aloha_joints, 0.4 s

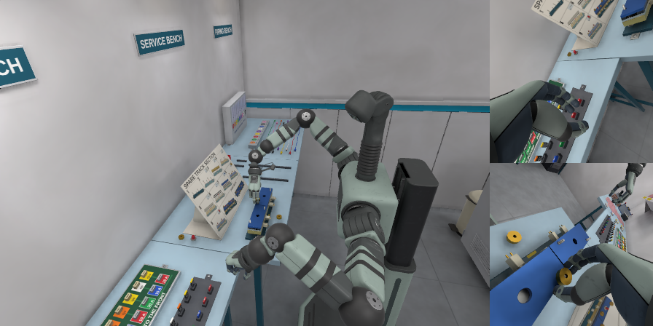R joints 135 22 24 96 -7 -45 -87, 486 -97 87, 0 0 -100, -9 100 0, 30, tips 12 18 104, 20 60 105, 5 61 105, -8 34 56. L joints 146 84 63 112 78 -14 -83, 429 373 152, 0 0 -100, -90 43 0, 24, tips 13 -21 104, 19 -57 105, 5 -57 105, -8 -34 55. Torso joints 671. Base. Camera 234 893 842, 26 -84 -48, -96 -26 -6
[2.553, 1.467, 1.105, 1.948, 1.358, -0.237, -1.447, 0.29, 0.013, -0.021, 0.104, 0.019, -0.057, 0.105, 0.005, -0.057, 0.105, -0.008, -0.034, 0.055, 2.355, 0.385, 0.423, 1.681, -0.115, -0.792, -1.523, 0.37, 0.012, 0.018, 0.104, 0.020, 0.060, 0.105, 0.005, 0.061, 0.105, -0.008, 0.034, 0.056, 0.671, 0.000, 0.000, 0.000]

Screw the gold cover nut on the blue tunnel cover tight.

[2.554, 1.469, 1.106, 1.950, 1.360, -0.238, -1.447, 0.30, 0.013, -0.021, 0.104, 0.019, -0.057, 0.105, 0.005, -0.057, 0.104, -0.008, -0.034, 0.055, 2.165, 0.137, 0.374, 1.249, -0.393, -1.452, -2.014, 0.37, 0.013, 0.017, 0.105, 0.020, 0.060, 0.105, 0.005, 0.061, 0.105, -0.008, 0.034, 0.056, 0.671, 0.000, 0.000, 0.000]
